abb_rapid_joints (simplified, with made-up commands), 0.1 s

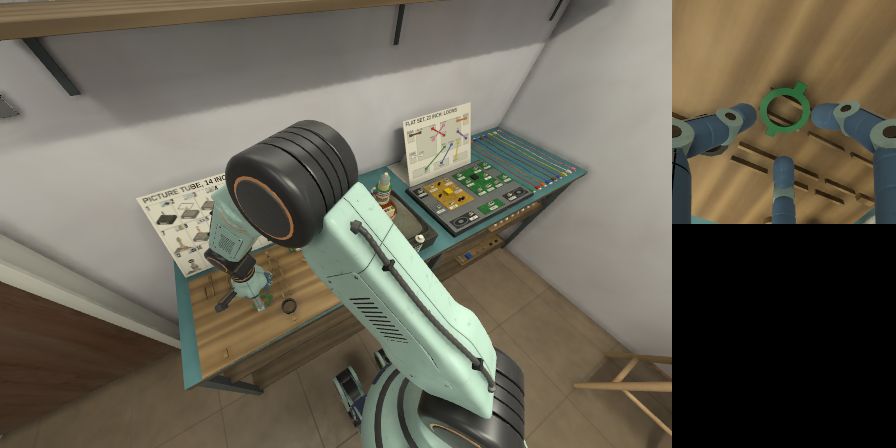R joints -32 35 105 -9 33 38, 389 262 63, -1 0 -100, 100 2 -1, 48, tips 0 -32 146, 28 16 146, -28 16 147. Torso joints 236. Base. Camera 43 175 739, 56 -29 -77, -46 -89 0
MoveAbsJ [-31.7,34.8,105.0,-8.7,32.6,37.7], v10, fine, tool0;
g_MoveTo 47.9;
Set_thumb [0.0,-31.8,146.5];
Set_index [27.6,16.2,146.2];
Set_middle [-27.9,15.8,146.7];
Set_torso [236.2];
Set_base [0.0,0.0,0.0];

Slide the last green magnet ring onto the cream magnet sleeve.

MoveAbsJ [-31.5,34.8,105.3,-8.5,32.2,37.4], v20, fine, tool0;
Set_thumb [0.0,-31.7,146.5];
Set_index [28.0,16.3,146.4];
Set_middle [-28.2,16.5,146.8];
